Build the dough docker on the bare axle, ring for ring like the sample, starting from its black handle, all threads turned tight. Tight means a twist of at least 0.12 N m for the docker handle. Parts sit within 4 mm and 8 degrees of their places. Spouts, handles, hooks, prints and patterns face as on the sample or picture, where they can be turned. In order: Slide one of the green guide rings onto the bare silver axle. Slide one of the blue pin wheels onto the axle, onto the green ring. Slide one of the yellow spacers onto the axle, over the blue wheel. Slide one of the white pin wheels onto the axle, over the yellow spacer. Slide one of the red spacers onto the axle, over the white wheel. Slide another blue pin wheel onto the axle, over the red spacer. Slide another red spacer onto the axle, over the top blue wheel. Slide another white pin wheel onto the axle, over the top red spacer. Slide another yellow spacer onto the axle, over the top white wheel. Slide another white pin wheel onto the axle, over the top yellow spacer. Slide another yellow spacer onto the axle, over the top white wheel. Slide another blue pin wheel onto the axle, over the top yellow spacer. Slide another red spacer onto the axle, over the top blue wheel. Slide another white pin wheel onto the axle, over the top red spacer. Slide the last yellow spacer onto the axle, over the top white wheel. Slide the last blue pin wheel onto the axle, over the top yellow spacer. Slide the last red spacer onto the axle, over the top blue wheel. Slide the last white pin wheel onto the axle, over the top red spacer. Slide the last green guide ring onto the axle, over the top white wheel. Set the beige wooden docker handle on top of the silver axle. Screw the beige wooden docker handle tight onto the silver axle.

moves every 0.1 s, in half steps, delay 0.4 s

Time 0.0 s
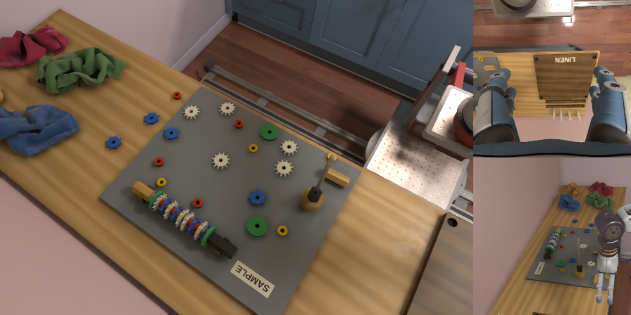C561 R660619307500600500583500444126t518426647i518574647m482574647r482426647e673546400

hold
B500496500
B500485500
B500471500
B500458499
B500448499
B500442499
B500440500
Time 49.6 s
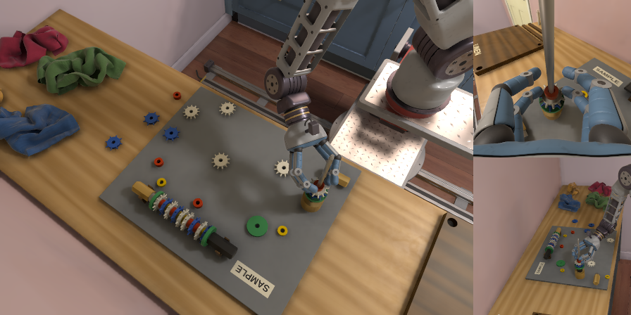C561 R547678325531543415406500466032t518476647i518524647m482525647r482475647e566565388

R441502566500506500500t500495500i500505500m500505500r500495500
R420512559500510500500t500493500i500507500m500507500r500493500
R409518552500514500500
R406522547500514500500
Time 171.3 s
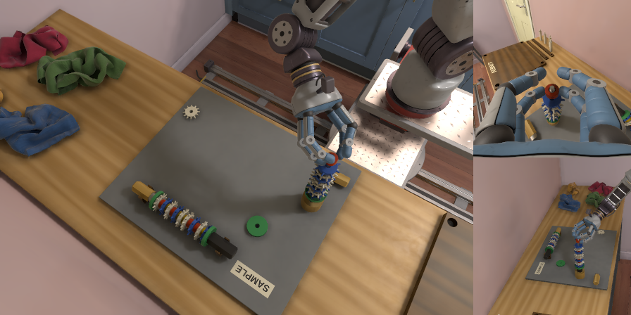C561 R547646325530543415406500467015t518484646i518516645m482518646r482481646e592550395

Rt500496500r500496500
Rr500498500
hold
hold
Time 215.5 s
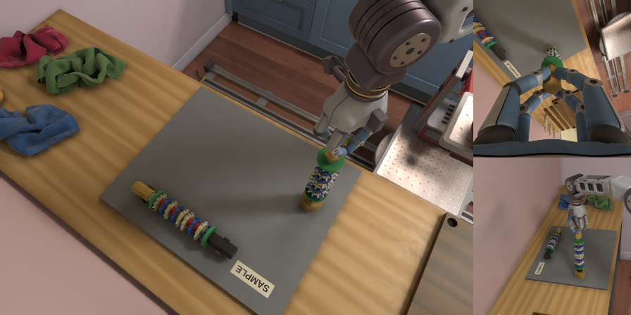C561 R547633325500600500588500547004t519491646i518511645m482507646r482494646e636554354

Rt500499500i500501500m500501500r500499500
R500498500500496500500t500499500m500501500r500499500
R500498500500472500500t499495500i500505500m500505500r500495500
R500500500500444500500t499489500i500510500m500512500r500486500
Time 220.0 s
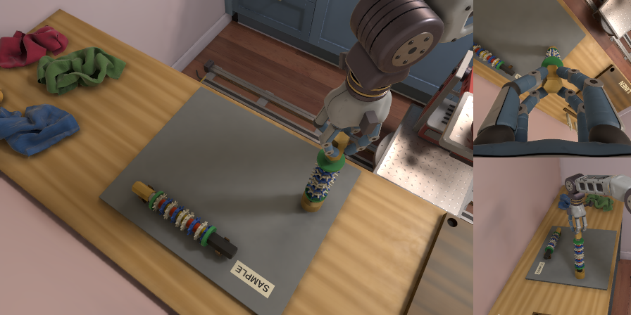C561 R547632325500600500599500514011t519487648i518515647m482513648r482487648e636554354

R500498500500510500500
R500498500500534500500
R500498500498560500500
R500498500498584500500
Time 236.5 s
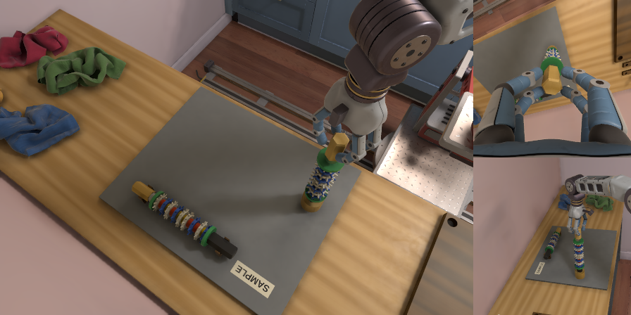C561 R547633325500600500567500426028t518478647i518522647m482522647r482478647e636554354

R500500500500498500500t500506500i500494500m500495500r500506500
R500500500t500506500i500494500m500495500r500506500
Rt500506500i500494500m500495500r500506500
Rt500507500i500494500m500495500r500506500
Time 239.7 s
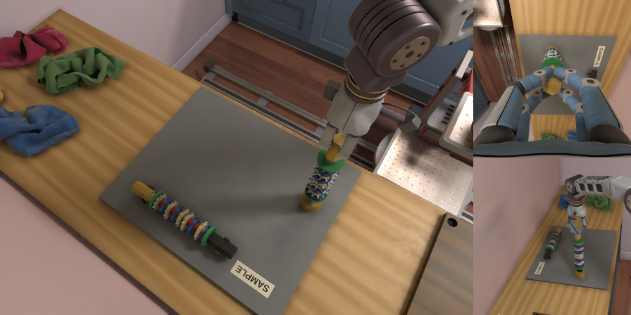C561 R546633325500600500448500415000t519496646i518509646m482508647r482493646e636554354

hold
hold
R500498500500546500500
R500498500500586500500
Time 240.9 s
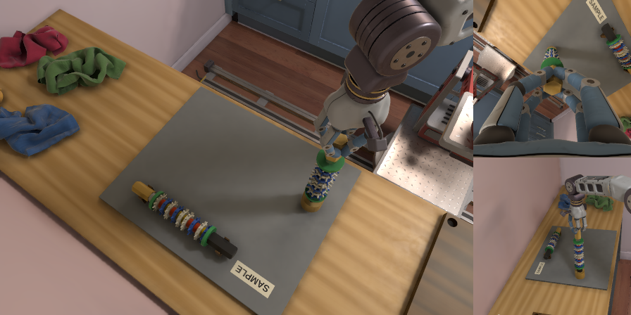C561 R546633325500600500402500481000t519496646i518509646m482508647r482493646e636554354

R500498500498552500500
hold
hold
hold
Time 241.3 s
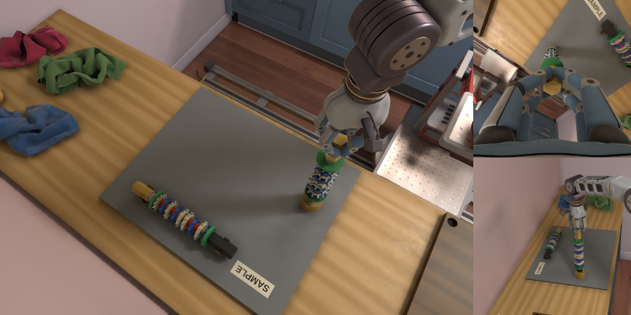C561 R546633325500600500400500493000t519496646i518509646m482508647r482493646e635554354

R500498500500538500500
R500498500500572500500
R500498500500554500500
hold
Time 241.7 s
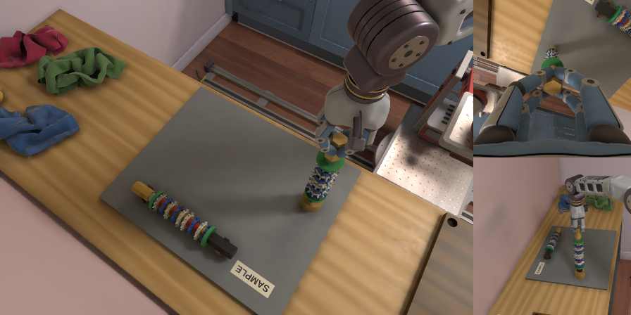C561 R546633325500600500401500516000t519496646i518509646m482508646r482493646e635554354

hold
hold
R500498500500538502500
R500498500500572502500
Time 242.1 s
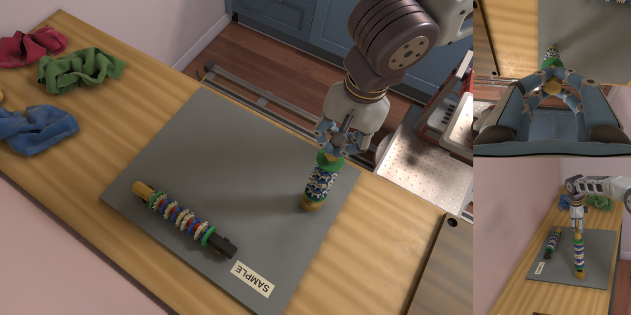C561 R546633325500600500412500548000t519496646i518509646m482508646r482493646e635554354

R500498500500552500500
R500498500500518500500
hold
hold
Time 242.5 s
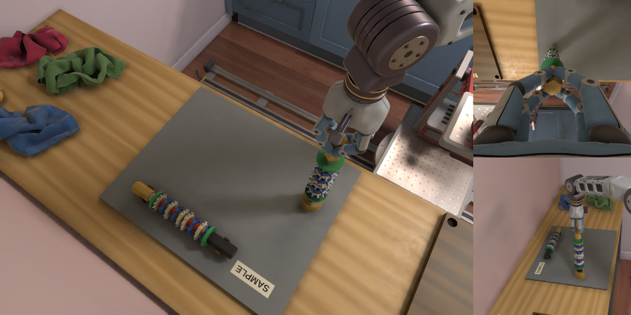C561 R546633325500600500419500559000t519496646i518509646m482508646r482493646e636554354

R500498500500538500500
R500498500500572500500
R500498500500554500500
hold
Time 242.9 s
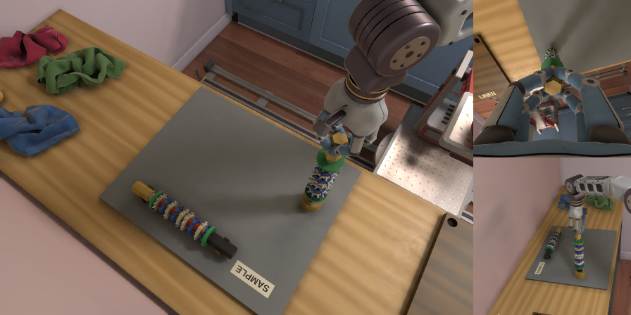C561 R546633325500600500435500576000t519496646i518509646m482508646r482493646e636554354

hold
hold
R500498500500540500500
R500498500500572500500
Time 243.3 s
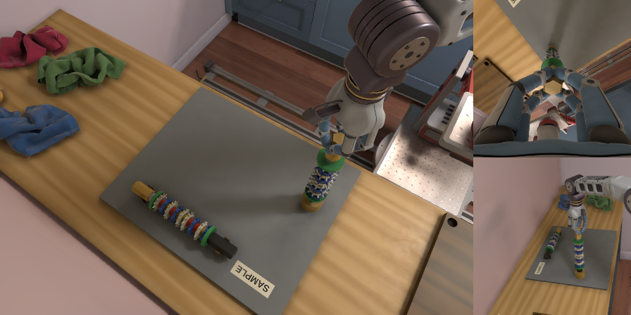C561 R546633325500600500464500593000t519496646i518509646m482508647r482493646e635554354

R500498500500552502500
R500498500500520502500
R500498500500504500500
hold
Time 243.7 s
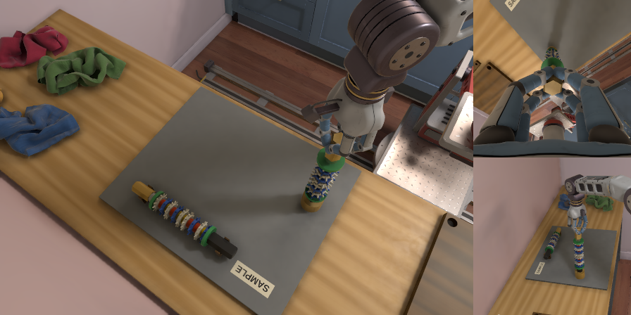C561 R547633325500600500476500597000t519495647i518509646m482509647r482493646e635554354

R500498500500506500500
R500498500500540500500
R500498500500568500500
R500498500500552500500
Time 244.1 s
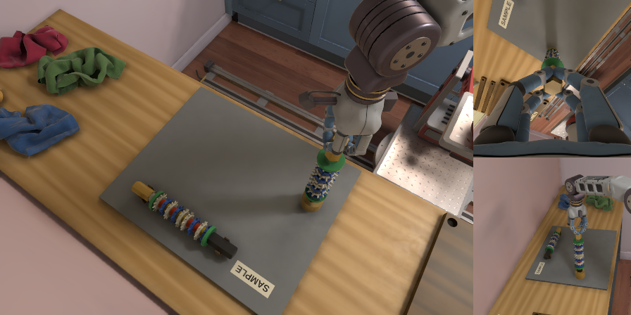C561 R547633325500600500499500600000t519495647i518509646m482509647r482494646e636554354

Ri500484491m500478489r500515492
hold
hold
R501496502500504500500t500508496i500492496m500488495r500507496
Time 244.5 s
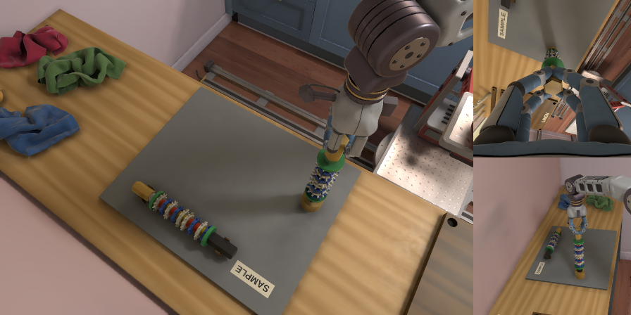C561 R546633325500600500525500597000t519494647i518507646m482510647r482496645e635554354

R501494502500498500500t500499500i500499500m500499500r500501500
R500494502500500500500i500501500m500501500r500499500
hold
R500496500t500500499i500502499m500501499r500499499
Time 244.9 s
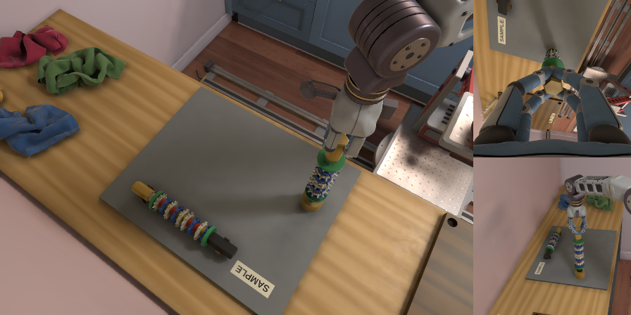C561 R546633325500600500528500596000t519494647i518507646m482510647r482496645e636554354

Rt500499500m500501500
Rt500495500i500507500m500505500r500494500
Rt499490499i500512500m500509499r500487500
Rt499487498i500518500m500513499r500481500
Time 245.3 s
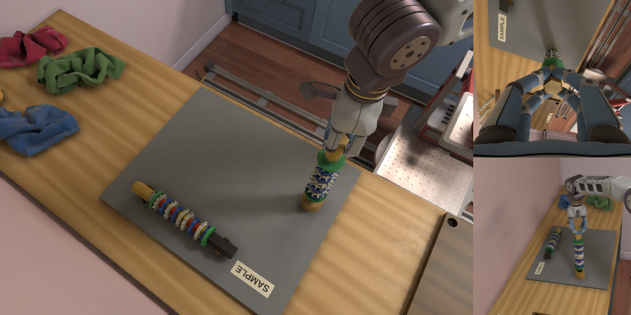C561 R546633325500600500525500597000t519491648i518508646m482512647r482495646e636554354

Rt499489499i500524501m500511500r500475501
Rt500490500i500523500m500510500r500476500
Rt500491501i500512501m500510501r500487501
R500502500t500490501i500507501m500511500r500493501
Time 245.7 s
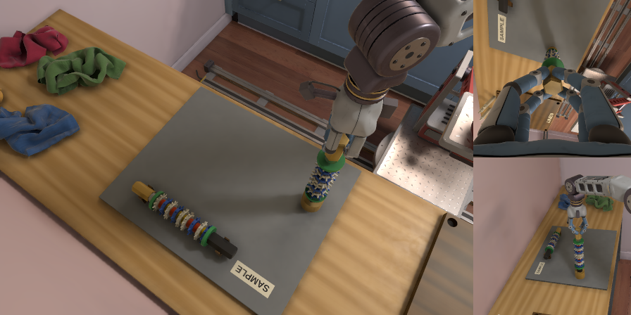C561 R546634325500600500526500597005t519487647i518508645m482516647r482494645e636554354

R500504500t500489500i500505501m500512500r500495501
Ri500504500m500508500r500495501
Ri500502500m500504500r500496500
Rt500498500m500501500r500498500
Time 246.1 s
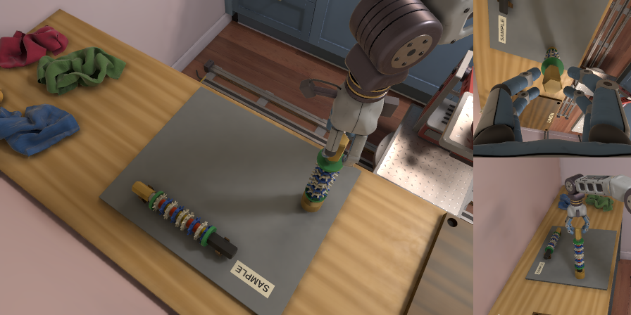C561 R546633325500600500526500596044t518473646i518534646m482529647r482468646e636554354

Rm500499500
R500496500
R502486500
R502470500
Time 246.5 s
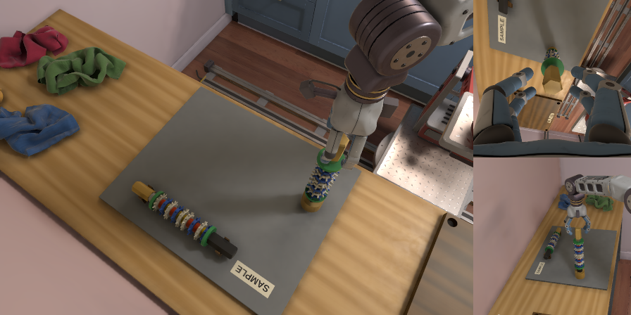C561 R546633325500600500526500596059t518463647i518538647m482539647r482462647e636554354

R502450500
R517440506
R544440515
R561454521
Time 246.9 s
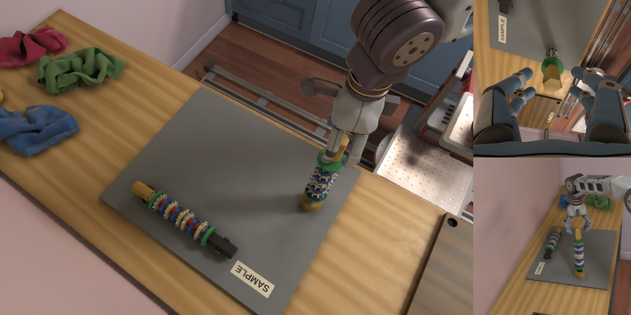C561 R547631325500600500526500596060t518462647i518538647m482538647r482462647e636554354

R565474522
R553490519
R536496513
R519498507
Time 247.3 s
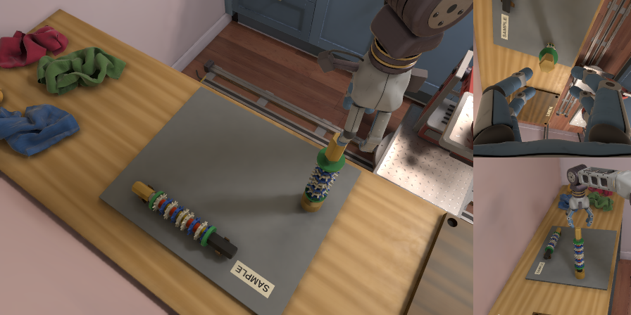C561 R553619327499600500526500596060t518462647i518538647m482538647r482462647e641551356

hold
hold
hold
hold
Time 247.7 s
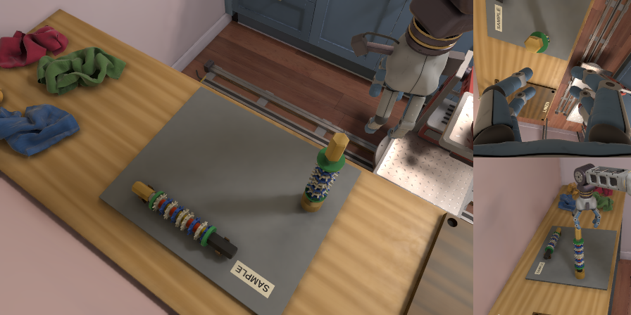C561 R563616331499600500526500596060t518462647i518538647m482538647r482462647e653547360

hold
hold
hold
R500498500
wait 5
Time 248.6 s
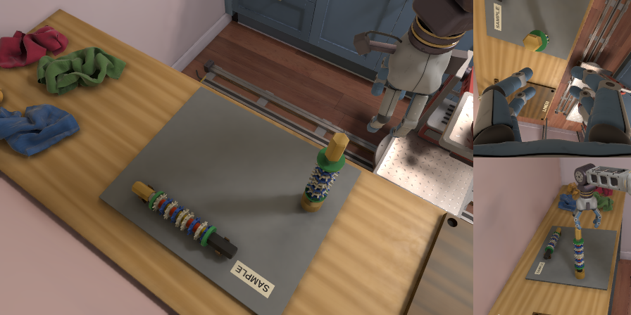C561 R563616331500600500526500596060t518462647i518538647m482538647r482462647e654547360

hold
hold
hold
hold
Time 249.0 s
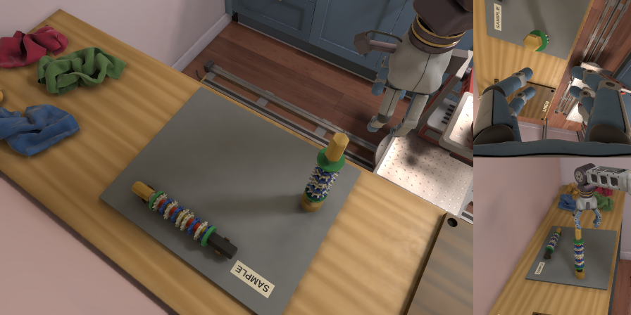C561 R563616331500600500526500596060t518462647i518538647m482538647r482462647e654547360

hold
hold
hold
hold
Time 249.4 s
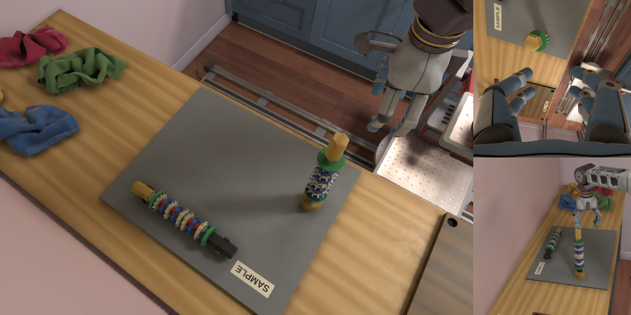C561 R563616331500600500526500596060t518462647i518538647m482538647r482462647e654547360

done
